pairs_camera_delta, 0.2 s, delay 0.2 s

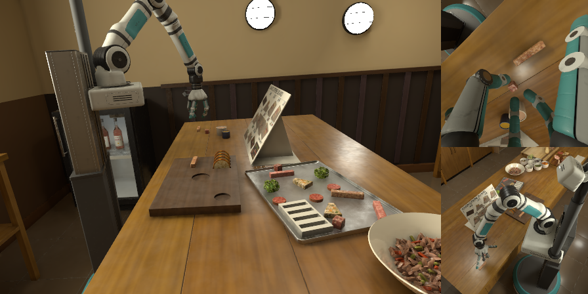R -121 -181 1587, 7 95 30, 100 -6 -3, 35, tips 0 -25 146, 112 -37 130, 15 21 146, -15 21 147, -111 -36 131. Base. Camera 402, -7 -95 -30

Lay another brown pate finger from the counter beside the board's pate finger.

position x=-16 y=+2 z=+57 rotation rx=+0.6 ry=-0.5 rz=-0.2 grip=-1 thumb thumb_x=+0 thumb_y=+1 thumb_z=+0 index index_x=+1 index_y=+0 index_z=-1 middle middle_x=+0 middle_y=+0 middle_z=+0 ring ring_x=+0 ring_y=+0 ring_z=+0 little little_x=-2 little_y=-1 little_z=-2 | base forward=+0 left=+0 turn_left=+0.0
